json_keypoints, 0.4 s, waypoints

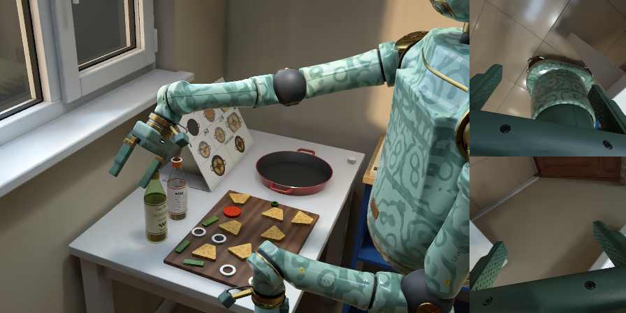R 695 -59 1082, 47 46 -75, 36 68 64, 110. L 376 165 825, 0 0 -100, 0 -100 0, 110. Base. Camera 442 931 1662, 1 -89 -46, -100 -4 4
{"right": {"points": [638.8, -114.5, 1172.3, 671.2, -103.2, 1040.2, 718.1, -14.9, 1123.3]}, "left": {"points": [376.4, 164.7, 944.9, 376.2, 99.7, 824.9, 376.2, 229.7, 824.9]}, "base": [0.0, 0.0, 0.000]}

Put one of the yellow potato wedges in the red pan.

{"right": {"points": [638.6, -114.8, 1134.8, 671.0, -103.3, 1002.7, 718.0, -15.1, 1085.9]}, "left": {"points": [376.2, 164.6, 907.5, 376.2, 99.7, 787.4, 376.2, 229.7, 787.5]}, "base": [0.1, 0.1, 0.000]}
